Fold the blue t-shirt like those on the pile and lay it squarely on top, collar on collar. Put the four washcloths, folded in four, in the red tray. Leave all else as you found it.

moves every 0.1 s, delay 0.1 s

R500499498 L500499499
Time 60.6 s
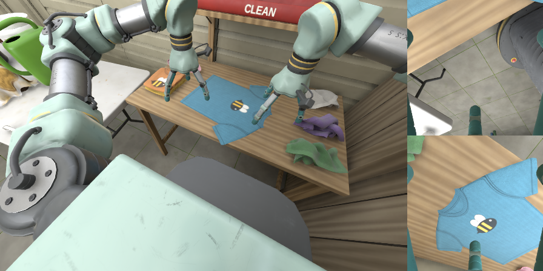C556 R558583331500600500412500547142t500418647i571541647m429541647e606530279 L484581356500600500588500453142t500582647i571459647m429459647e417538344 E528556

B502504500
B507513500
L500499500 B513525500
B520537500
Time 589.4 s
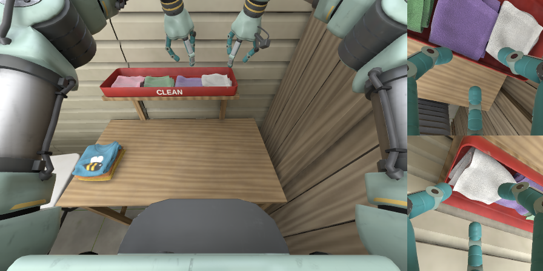C548 R530547393489593536401489497064t500459647i534520647m466520646e573511313 L482546394513593536551463578063t500540647i534480647m466480647e437510315 E500548

R498495492 L484495492t500503500i503499500m497498500
R499495492t500495500i505502500m495503500 L483495491t500506500i505497500m495497500
R498496492 L484495491501500500500t500503500m497498500
R498496492t500495500i505502500m495503500 L484495491502500500500t500506500i505497500m495497500
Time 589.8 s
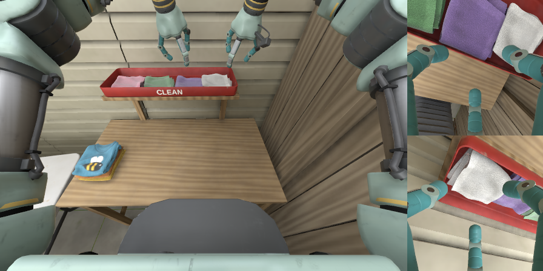C548 R530546391489593536401489497073t500455647i538522647m462522646e573510312 L478545392513593536551463578071t500544647i538478647m462478647e433509313 E500548

R498496492i503502500 L485496491t500503500m497498500
R498496492t500495500i504503500m495503500 L485496491502500500500t500506500i505497500m495497500
R498496492i503502500m497502500 L485496492502500500500t500503500
R498496493t500495500i505503500m496503500 L485496492502500500500t500506500i505497500m495497500
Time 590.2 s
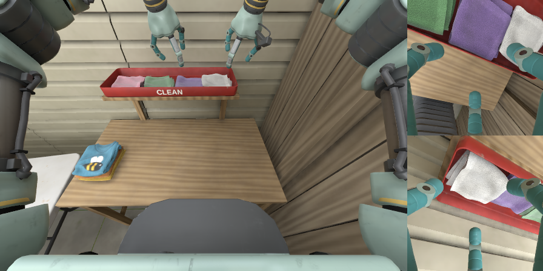C548 R529545389489593536401489498083t500450647i543525647m457525646e575509312 L473544390513592537551462577082t500550647i543476647m458475647e426508312 E500548

R498496493m497502500 L485496492502500500500
R498497493t500495500i505503500m495503500 L485496491502500500500t500506500i505497500m495497500
R498497493i503502500m497501500 L485496491503500500500
R498497493t500494500i505503500m495502500 L485496491t500505500i505497500m495497500
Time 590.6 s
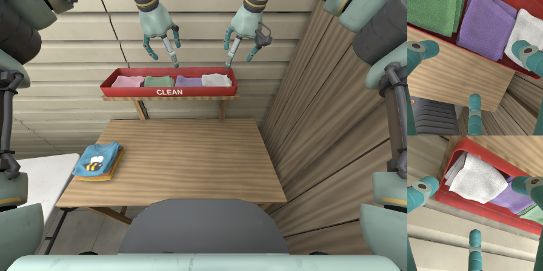C548 R528544387489593536401489497094t500445647i548527647m453528646e575509311 L468543388513591540551460576094t500556647i548473647m453473647e419507309 E500548

R498496493t500497500i503502500m497501500 L486496491502500500500i504498499
R498496492t500495500i505503500m495503500 L486496491502500500500t500505499i505497499m495497499
R498497493t500498500i502501500m498502500 L486496491502500500500t500503500
R498497493t500494500i505503500m495503500 L486496491503500500500t500505500i504497500m495497500
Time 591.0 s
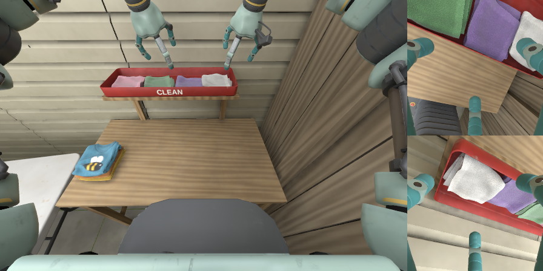C548 R528543386489593536401489497104t500440647i552530647m448530647e576508310 L463542386513590542551458575105t500561647i553470647m448470647e413507307 E500548

R498497493t500498500i502501500m498501500 L487496491t500502500i502499500m498499500
R497497493t500494500i505503500m494503500 L487496490502500500500t500505500i504497500m495498500
R497497493t500498500i502501500m498501500 L487496490502500500500t500502500i502499500m498499500
R498497493t500494500i506503500m494503500 L487497490502500500500t500506500i505497500m495497500
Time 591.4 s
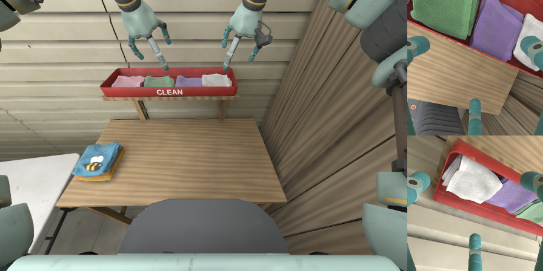C548 R527543384489593536401489497113t500435647i556532647m444532647e577507310 L459541384513589544551456574114t500565647i556467647m444467647e408507304 E500548

R498497493t500498500i502501500m498501500 L487497491502500500500t500502500i502499500m498499500
R498498493t500493500i506503500m494503500 L488497491502500500500t500506500i506497500m495497500
R497498494t500497500i502501500m498501500 L488497491503500500500t500502500i503499500m498499500
R498498494t500494500i506504500m494504500 L488497491t500506500i506497500m494497500
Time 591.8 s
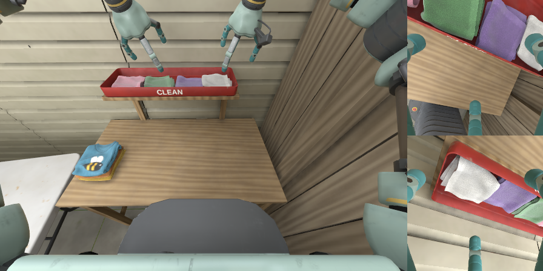C548 R526542382489593536401489497123t500430647i560535647m440535647e577507309 L454540381513588546551454573124t500570647i560465647m439465647e403507302 E500548

R497498494t500498500i502502500m498502500 L488498491503500500500t500502500i502499500m498499500
R497498493t500494500i505503500m495503500 L488498490t500506500i505497500m495497500
R497499494t500498500i502501500m498501500 L489498490502500500500t500502500i502499500m498499500
R498499494t500495500i505502500m495503500 L490498491502500500500t500505500i504497500m495497500
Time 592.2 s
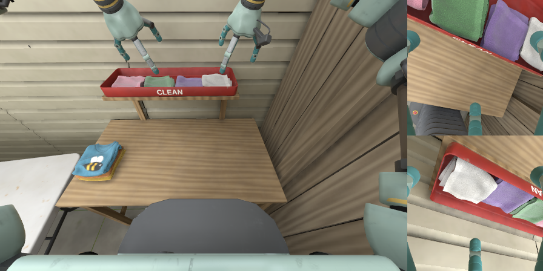C548 R525542381489593536401489497135t500424647i565538647m434538647e577506309 L450540379513586549551452571135t500576647i566462647m434462647e398508299 E500548

R499499495i503501500m498501500 L491498492i502499500m498498500
R499498495t500496500i503502500m497502500 L493499493t500504500i503498500m497498500
L495499494501500500500
L497499496
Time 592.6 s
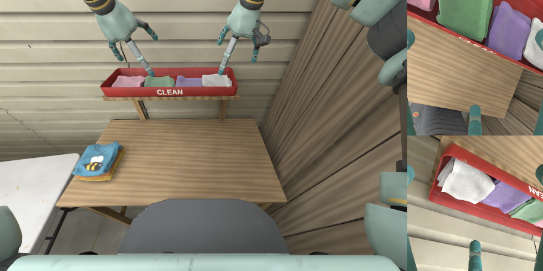C548 R524542380489593536401489497142t500419647i570540647m430540647e578506309 L447540377513585550551451571142t500581647i570460647m430459647e394509296 E500548

hold
hold
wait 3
L502498499
R502499499 L503498500
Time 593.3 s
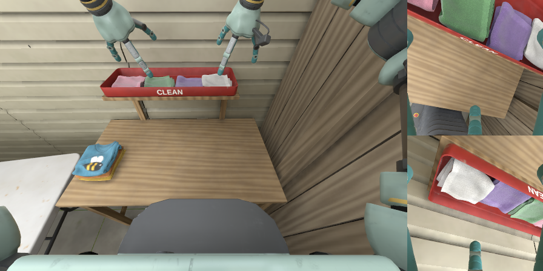C548 R524542380489593536401489497142t500418647i571541647m429541647e578506309 L446540376513585551551450570142t500582647i571459647m429459647e393509295 E500548

hold
L503498500
hold
hold
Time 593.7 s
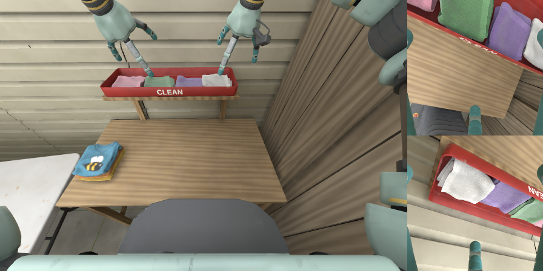C548 R524542380489593536401489497142t500418647i571541647m429541647e578506309 L447540377513585551551450570142t500582647i571459647m429459647e393509296 E500548

R501499498
hold
hold
hold
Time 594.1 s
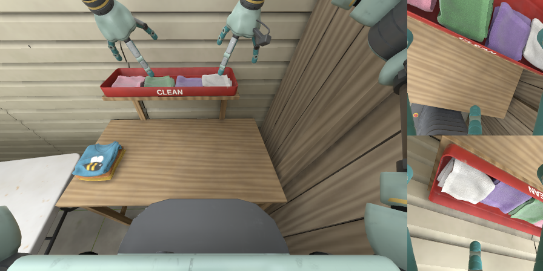C548 R524542380489593536401489497142t500418647i571541647m429541647e578506309 L447540377513585551551450570142t500582647i571459647m429459647e393509296 E500548

hold
hold
hold
hold
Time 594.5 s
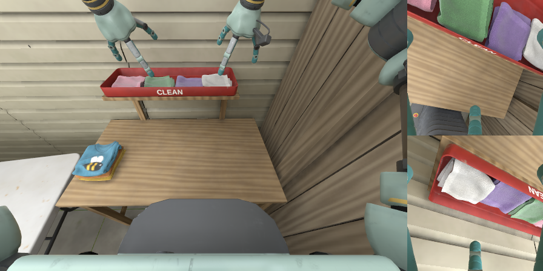C548 R524542380489593536401489497142t500418647i571541647m429541647e578506309 L447540377513585551551450570142t500582647i571459647m429459647e393509296 E500548

done
